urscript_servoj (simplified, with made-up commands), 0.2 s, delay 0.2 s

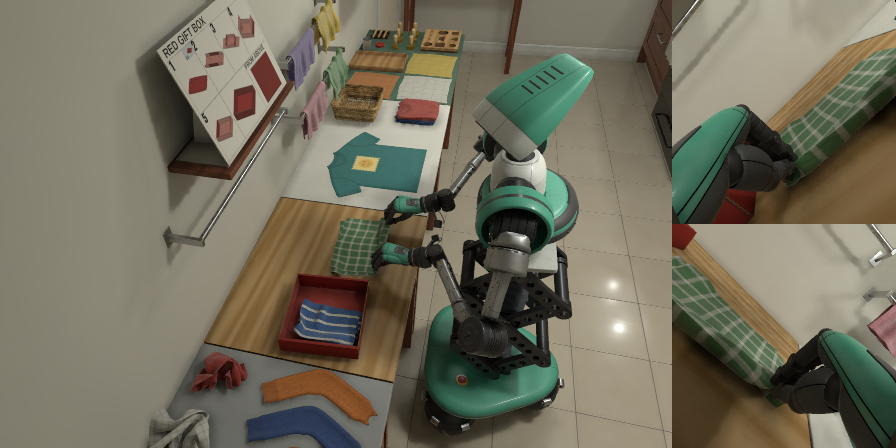R joints 19 51 -64 131 -36 -65 76, 419 -101 33, 55 -2 -84, 83 17 54, 0, tips 14 42 125, 22 53 126, 5 52 126, -13 47 122, -27 49 109. L joints 14 52 -58 132 -37 -62 75, 419 110 34, 55 1 -83, -82 17 -54, 0, tips 14 -43 124, 22 -50 126, 3 -51 126, -13 -47 122, -28 -49 110. Torso joints 256. Base. Camera 195 1247 1303, 22 -70 -68, -97 -25 -6
right: servoj([0.3352, 0.8935, -1.1165, 2.2926, -0.6367, -1.1379, 1.3276])
right: rq_move(255)
right: set_thumb([0.014, 0.042, 0.125])
right: set_index([0.022, 0.053, 0.126])
right: set_middle([0.005, 0.052, 0.126])
right: set_ring([-0.013, 0.047, 0.122])
right: set_little([-0.027, 0.049, 0.109])
left: servoj([0.2383, 0.9038, -1.0153, 2.3029, -0.6478, -1.0768, 1.3049])
left: rq_move(255)
left: set_thumb([0.014, -0.043, 0.124])
left: set_index([0.022, -0.050, 0.126])
left: set_middle([0.003, -0.051, 0.126])
left: set_ring([-0.013, -0.047, 0.122])
left: set_little([-0.028, -0.049, 0.110])
set_torso([0.256])
set_base([0.000, 0.000, 0.0000])

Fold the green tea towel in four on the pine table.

right: servoj([0.3053, 0.8920, -1.1337, 2.2762, -0.7295, -1.1308, 1.3693])
right: set_thumb([0.021, 0.086, 0.098])
right: set_index([0.018, 0.025, 0.112])
right: set_middle([0.005, 0.037, 0.118])
left: servoj([0.1814, 0.9116, -1.0374, 2.3079, -0.7759, -1.0802, 1.3620])
left: rq_move(254)
left: set_thumb([0.022, -0.084, 0.097])
left: set_index([0.018, -0.025, 0.112])
left: set_middle([0.005, -0.037, 0.118])
